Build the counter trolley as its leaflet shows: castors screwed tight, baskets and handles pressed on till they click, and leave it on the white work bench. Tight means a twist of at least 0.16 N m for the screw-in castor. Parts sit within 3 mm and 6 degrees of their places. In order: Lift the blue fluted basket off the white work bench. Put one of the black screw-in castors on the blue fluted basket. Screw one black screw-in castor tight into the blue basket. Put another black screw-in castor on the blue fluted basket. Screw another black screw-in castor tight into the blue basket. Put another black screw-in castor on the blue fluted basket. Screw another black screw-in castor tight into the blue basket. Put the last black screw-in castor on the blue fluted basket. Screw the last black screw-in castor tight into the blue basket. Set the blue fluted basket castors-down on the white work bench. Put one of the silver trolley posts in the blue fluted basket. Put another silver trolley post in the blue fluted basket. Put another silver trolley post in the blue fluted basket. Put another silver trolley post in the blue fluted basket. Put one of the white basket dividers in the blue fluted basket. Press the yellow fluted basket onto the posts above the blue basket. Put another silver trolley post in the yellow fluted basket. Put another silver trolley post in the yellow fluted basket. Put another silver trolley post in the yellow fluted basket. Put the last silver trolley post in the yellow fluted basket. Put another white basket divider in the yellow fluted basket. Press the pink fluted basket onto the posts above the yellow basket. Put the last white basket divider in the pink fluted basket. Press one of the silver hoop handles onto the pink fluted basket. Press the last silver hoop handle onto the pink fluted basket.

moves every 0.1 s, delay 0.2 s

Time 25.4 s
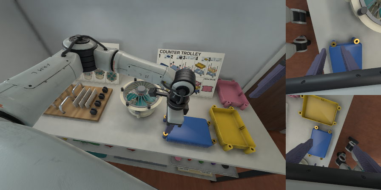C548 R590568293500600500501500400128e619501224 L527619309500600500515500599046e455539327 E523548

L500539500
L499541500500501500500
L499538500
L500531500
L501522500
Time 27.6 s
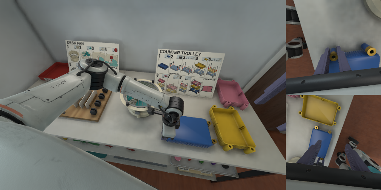C548 R590568293500600500501500400075e619501224 L527647309499600500516500599022e458555324 E523548

L501448501
R499500500 L501446500500499499500
R494504503502497503500 L501450500500492499500
R486508507505493508500 L500457499500484499500
R475515512511487517500 L499465499500479499500
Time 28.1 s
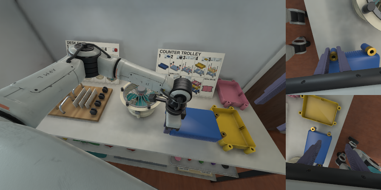C548 R590568293500600500501500400075e619501224 L527623309499600500516500599022e456543326 E523548

R464520517517481524500 L498471498500476499500e495484501
R460521519523478527500 L496475496500474499500e493485501
R459519520528477528500 L493477496500473499500e494486500
R461516518531479527500 L491480494500474499500
R464514517532481525500 L489483493501476499500
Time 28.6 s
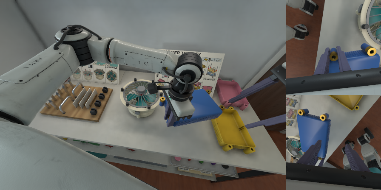C548 R575577301464592519524529407075e626515218 L526605308499600500474500597022e454533327 E523548

R467512516532485522500 L487487492501478500500
R471511515531489520500 L486491491500479500500
R473511514530491518500 L485494490500479499500
R472512514531494517500 L484495490501480499500
R471512514531496517500 L483495489501481500500
